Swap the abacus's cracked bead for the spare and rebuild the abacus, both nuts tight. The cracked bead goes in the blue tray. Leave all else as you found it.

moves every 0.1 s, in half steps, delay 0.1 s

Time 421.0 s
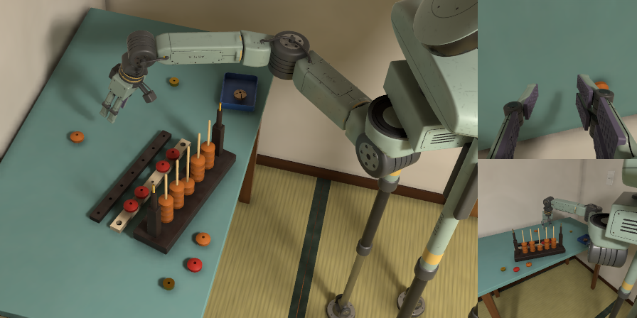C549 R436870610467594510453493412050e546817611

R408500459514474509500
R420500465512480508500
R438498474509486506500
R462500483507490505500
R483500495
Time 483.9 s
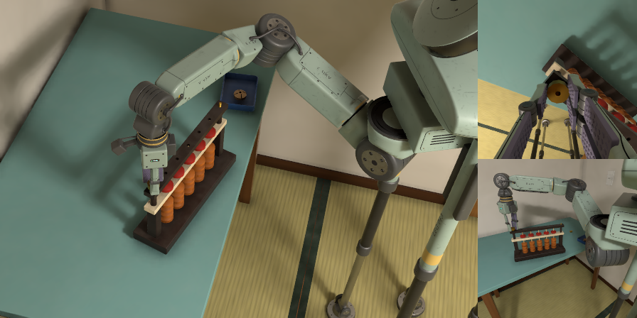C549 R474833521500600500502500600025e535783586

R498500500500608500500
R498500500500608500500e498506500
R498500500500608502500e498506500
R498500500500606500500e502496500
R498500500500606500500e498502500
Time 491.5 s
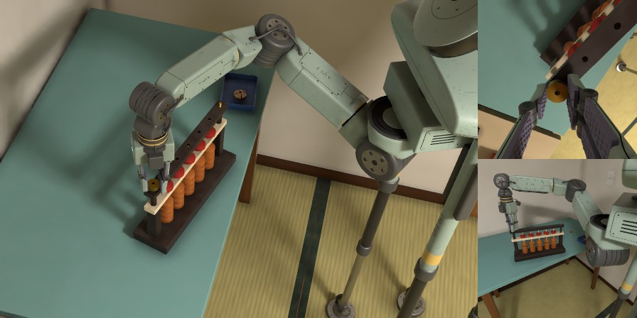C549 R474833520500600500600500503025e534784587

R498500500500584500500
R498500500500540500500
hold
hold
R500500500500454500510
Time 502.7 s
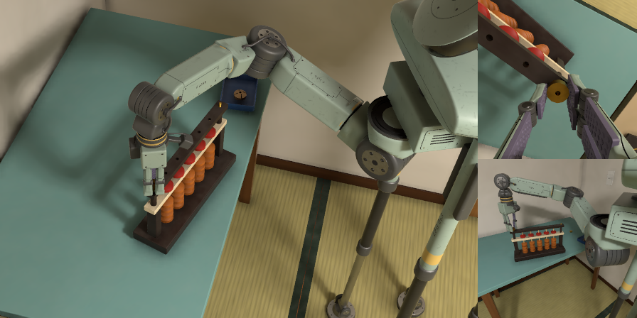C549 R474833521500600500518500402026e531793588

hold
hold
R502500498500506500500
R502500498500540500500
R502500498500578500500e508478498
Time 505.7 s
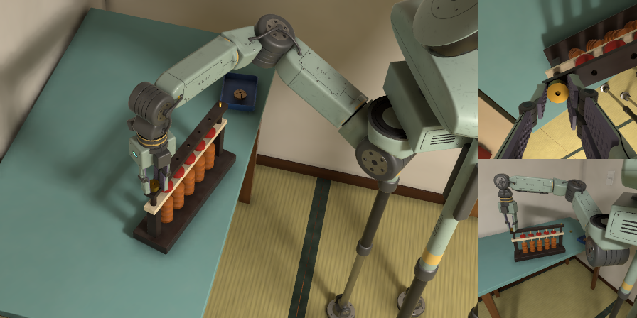C549 R474833520500600499584500555025e535783587

R498500500500522500500
R500500500500512502500
hold
R500500500500502500500
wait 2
R500500500500502500519
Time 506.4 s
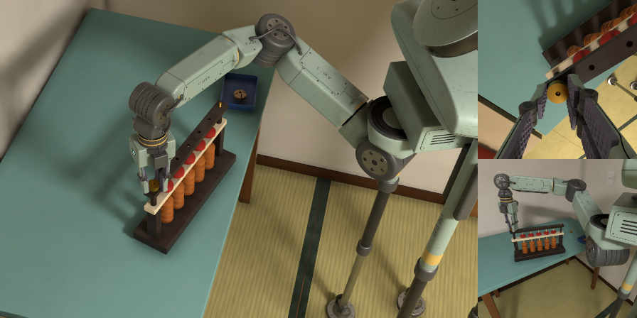C549 R474833521500600500589500546025e535783587

hold
hold
hold
hold
hold
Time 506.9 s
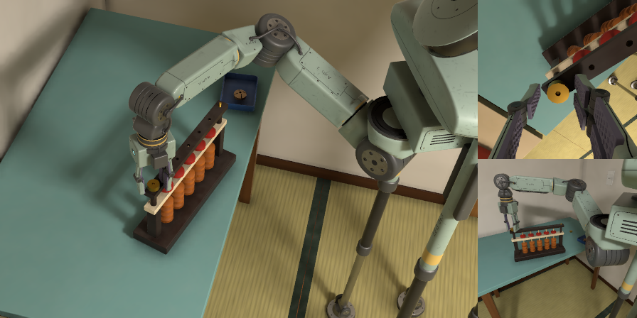C549 R474833520500600500589500545044e535783587

R500498500
R500486500
R500470500500498500500
R501452506500490500500
R501444516500482500500
R500458543500474500500
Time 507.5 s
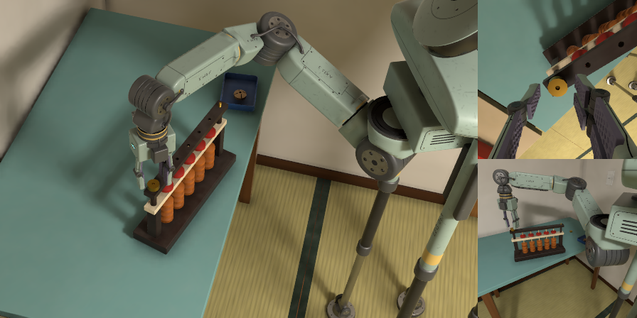C549 R474826521500600500587500550044e536780586

R502484569500468500500
R502502593500464500500
R502506602500464500500
R503508607500462500500
R503510607500462500500
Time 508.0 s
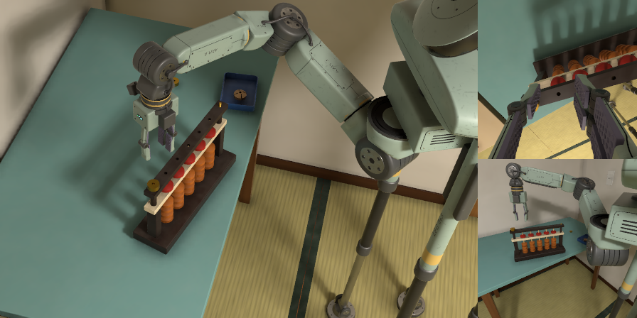C549 R475823543499600499567501574044e545784600

R503510606502462500500
R503508606502462500500
R503510606502462500500
R503514606500462500500e527530535
R504522601500462500500e529528533
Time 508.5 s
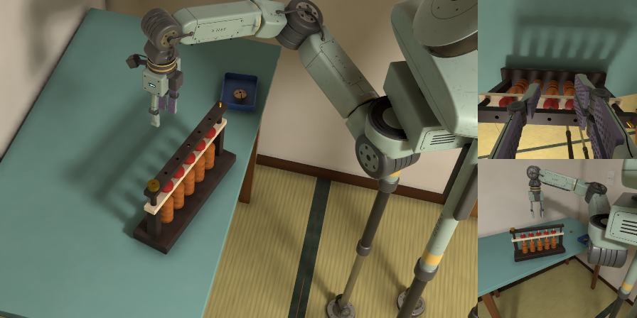C549 R475825572499600499537501593044e555790611

R504530599502460500500e536506525
R503540595502460500500e535506523
R503548595502462500500
R502554591500462500500
R504554591500462500500
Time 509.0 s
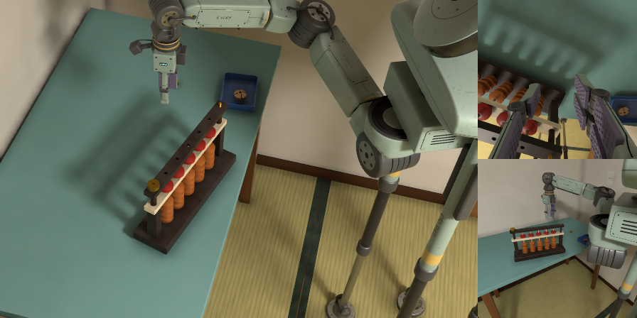C549 R476835599500600499501501600044e563796618

R504554593502462500500
R502552589502462502500
R502554589500462502500
R504556593500462500500
R502552591502462500500
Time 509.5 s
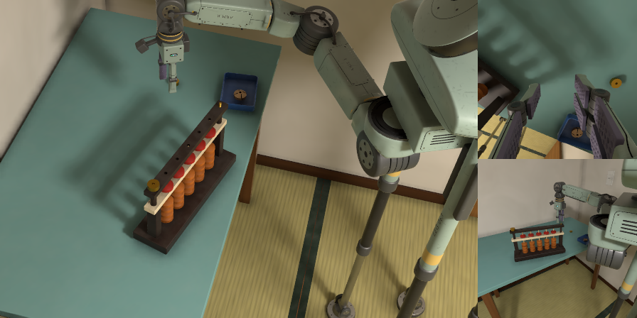C549 R477850624500600499466501594044e566805622

R502554591502460502500
R502554589500460502500
R502554589502462500500
R500550584502466500500
R501544577502468502500
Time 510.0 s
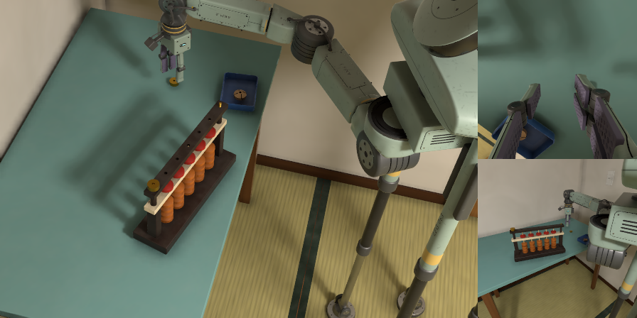C549 R478865648501600499435501576044e563812621

R501532557502476502500
R498518533502486502500
R496508513502492502500
R499502504
hold
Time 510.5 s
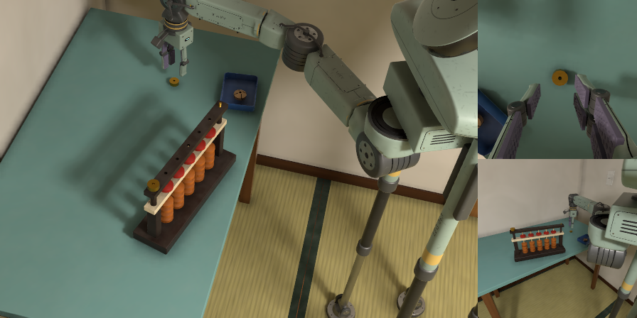C549 R478872659500600500423500564044e559815620

hold
R498512500
R496528501
R496546501
R496556501
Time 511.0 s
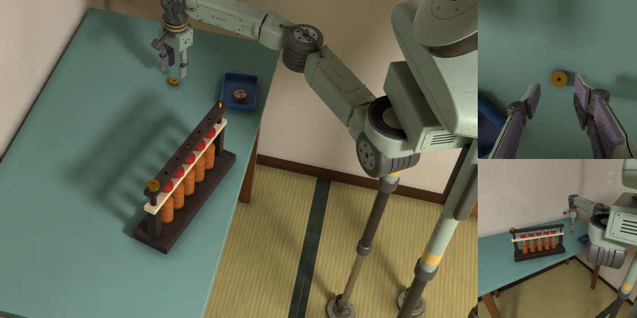C549 R478875659500600500424500564044e559817619

R498550500
R498536498
R500516500
hold
R500500500
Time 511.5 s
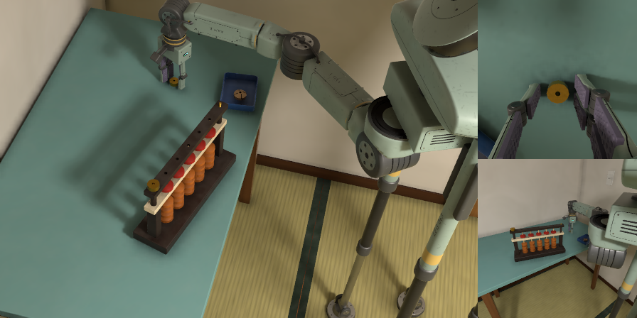C549 R477885659500600500424500564044e558821619

hold
R500500500500500500478
hold
hold
hold
hold
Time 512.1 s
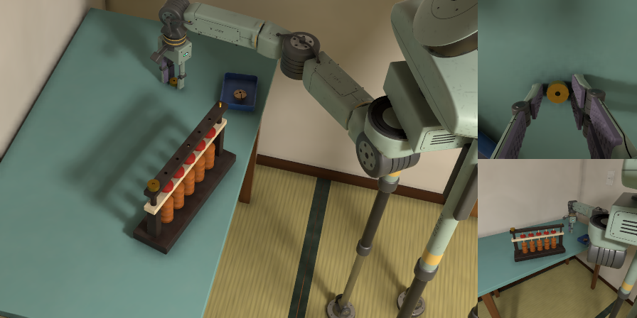C549 R477885659500600500424500564029e558821619

hold
hold
R500500500500500500494
R500498500
R500488500
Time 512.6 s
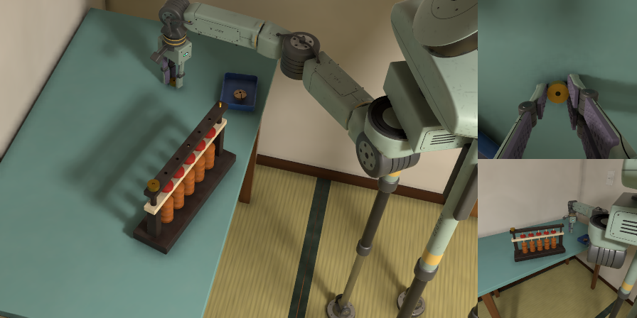C549 R477885659500600500424500564026e558821619

R500472500
R503448495500492500500
R505428487500484500500
R516422466498474500500
R524424446498468498500
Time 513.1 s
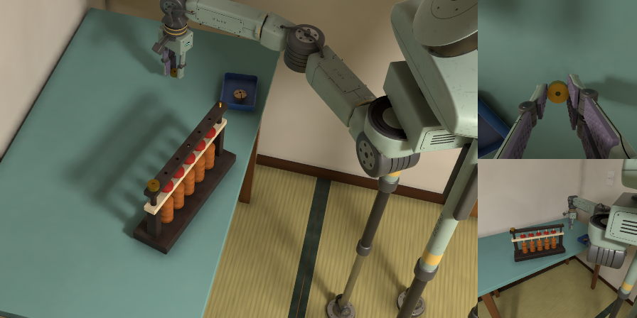C549 R479871656499600500417499555025e563814622

R530424437500466498500
R530426435498464498500
R531424433498464498500
R529424433498464498500
R529422433498464498500
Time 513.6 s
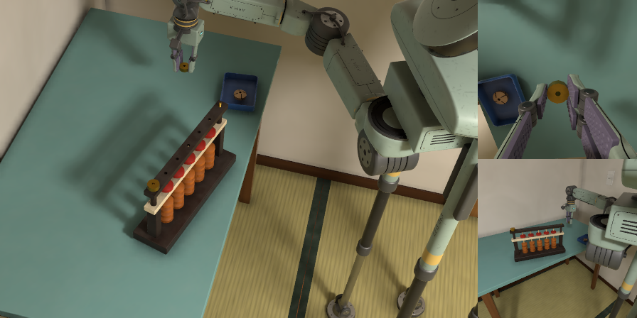C549 R487850638500600501403499525025e576804626

R529422433498464498500e530450498
R529426433498464498500e527444494
R531426433498464498500
R531432429498464498500
R534440426500464498500
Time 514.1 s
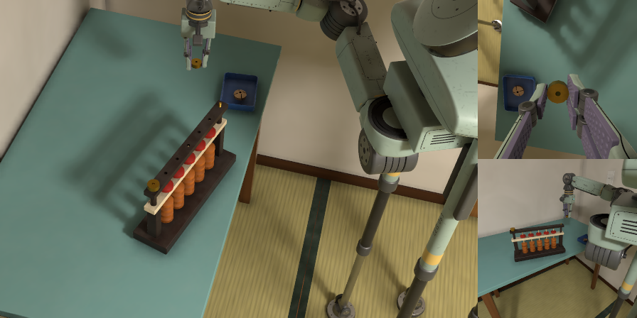C549 R495830620500600500400500491025e583792625

R537456419500464498500
R539470411498462498500
R540484406498462498500
R540494406498464498500
R535504422498468500500
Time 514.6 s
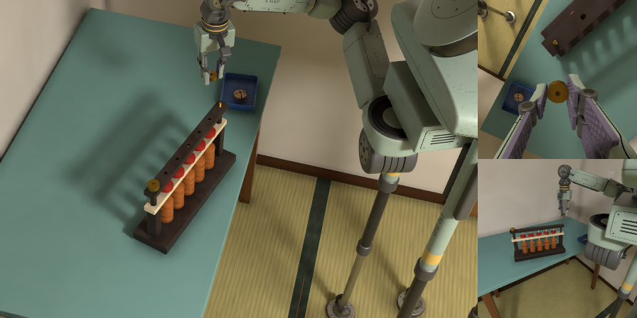C549 R506823596500600501409500459025e587789625

R527514442498474498500
R514520467498480498500e502504502
R503522485498488498500e506498501
R501514496498494500500e506498501
hold
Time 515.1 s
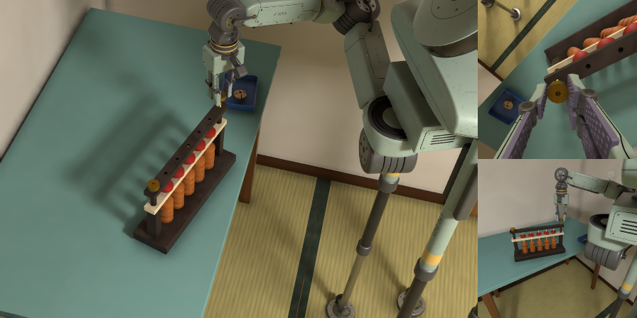C549 R510827588500600500417500445025e588789625

hold
hold
R500506500
R500514500
R500516500
R500514500
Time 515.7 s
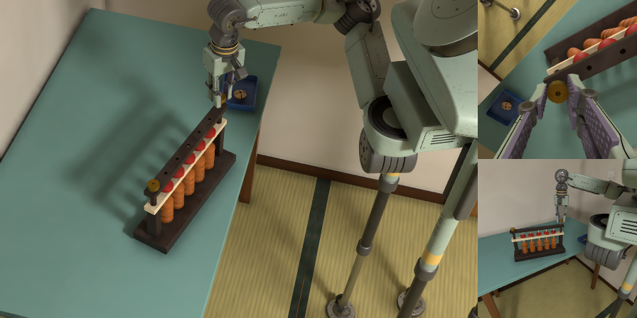C549 R510829588500600500417500444025e589790626

R500514500
R500512500
R500508500
hold
hold
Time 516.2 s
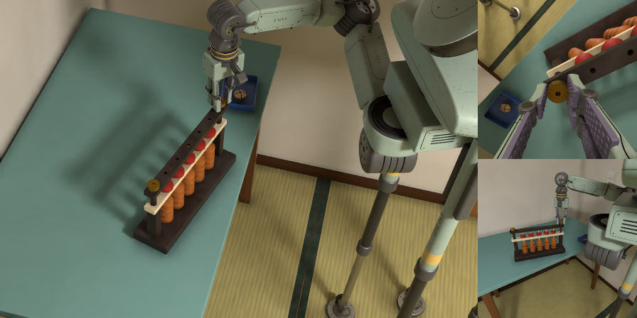C549 R510832588500600500417500444025e589792626

R500500498500546500500
R500500498500590500500
R500500498500606500500
R500500500500608500500
R500500500500610500500e507482493
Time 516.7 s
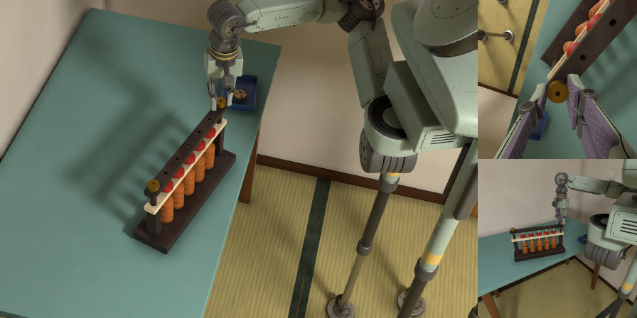C549 R510832588500600500400500504025e591784624

R500500500500610500500e498504500
R500500500500606500500e500502500
R500500500500608500500e500500500
R500500500500608500500e500498500
R500500500502610500500e500498500
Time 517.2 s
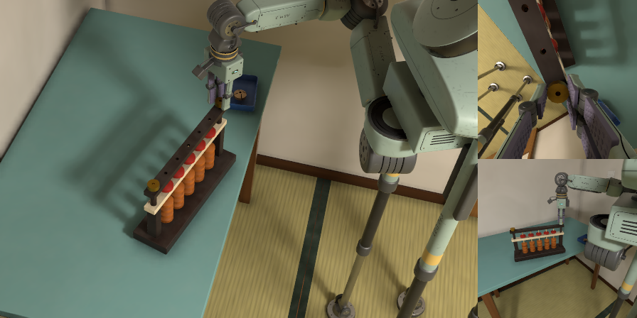C549 R510832588500600500443500582025e592784624

R500500500502608500500e500496498
R500500500500610500500e498508502
R502500500500608500500e502498500
R502500500500608500500e500500500
R502500500500608500500e500502500
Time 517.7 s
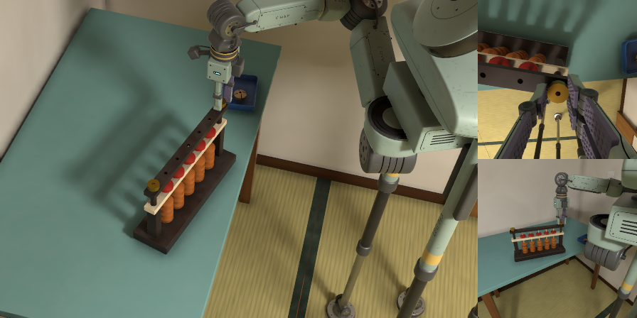C549 R510832588500600500549500587025e592784624

R502500500500610500500e498506502
R502500500500610500500e500498500
R502500500500610498500e500500500
R502500500500610500500e502494498
R502500498500610500500e500500500
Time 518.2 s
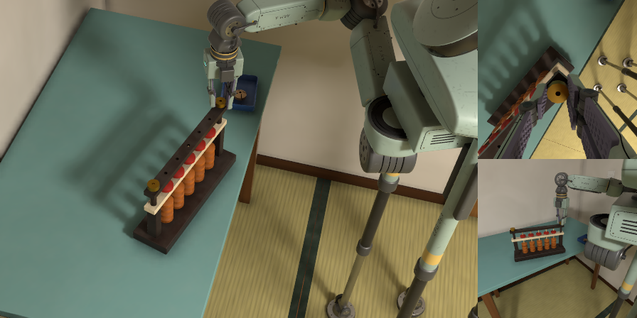C549 R509832588500600500600500504025e592784624

R502500498500610500500e498506502
R502500498498600500500e498506502
R502500498498564500500
R502500498500522500500
hold
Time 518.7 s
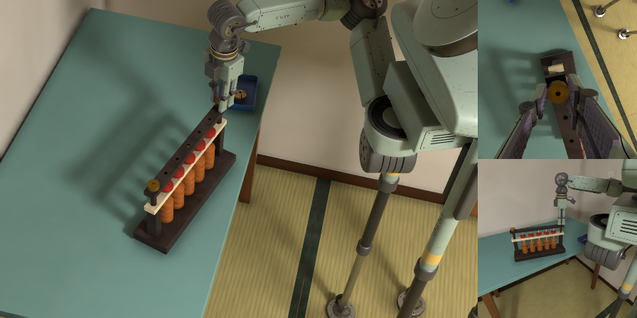C549 R510832588500600500572500431025e592784624

hold
R502500498500454500510
R502500498500408500500
R502500498500388498500e482548514
R500500498500388498500e489528508
